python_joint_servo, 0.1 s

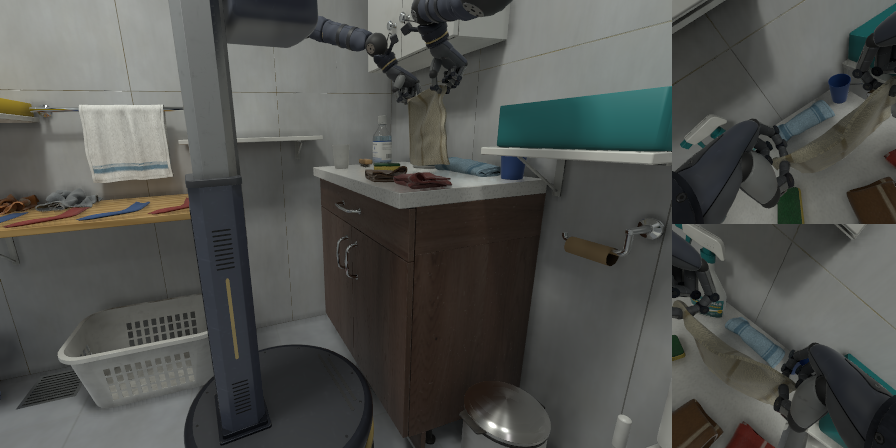R joints 56 24 -69 108 31 -88 72, 520 -22 1099, -6 9 -99, 100 2 -6, 0, tips 19 39 106, 22 53 107, 6 45 63, -10 43 56, -22 42 51. L joints 91 51 -113 109 56 -42 68, 538 164 1088, -10 -19 -98, -98 18 7, 0, tips 18 -38 107, 22 -54 107, 6 -45 63, -10 -43 56, -22 -42 51. Torso joints 901. Base. Camera -162 -812 1000, 38 89 -26, 91 -41 -3
right.servo_j([0.978, 0.426, -1.206, 1.885, 0.545, -1.544, 1.258])
right.gripper.move(0.000)
right.move_thumb(0.019, 0.039, 0.106)
right.move_index(0.022, 0.053, 0.107)
right.move_middle(0.006, 0.045, 0.063)
right.move_ring(-0.010, 0.043, 0.056)
right.move_little(-0.022, 0.042, 0.051)
left.servo_j([1.583, 0.892, -1.966, 1.897, 0.983, -0.726, 1.194])
left.gripper.move(0.000)
left.move_thumb(0.018, -0.038, 0.107)
left.move_index(0.022, -0.054, 0.107)
left.move_middle(0.006, -0.045, 0.063)
left.move_ring(-0.010, -0.043, 0.056)
left.move_little(-0.022, -0.042, 0.051)
torso.move(0.901)
base.move(0.000, 0.000, 0.000)

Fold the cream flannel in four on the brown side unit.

right.move_thumb(0.018, 0.047, 0.101)
right.move_index(0.021, 0.045, 0.102)
right.move_middle(0.006, 0.045, 0.062)
right.move_ring(-0.011, 0.042, 0.056)
right.move_little(-0.021, 0.041, 0.051)
left.move_thumb(0.018, -0.048, 0.101)
left.move_index(0.021, -0.046, 0.103)
left.move_little(-0.021, -0.041, 0.051)
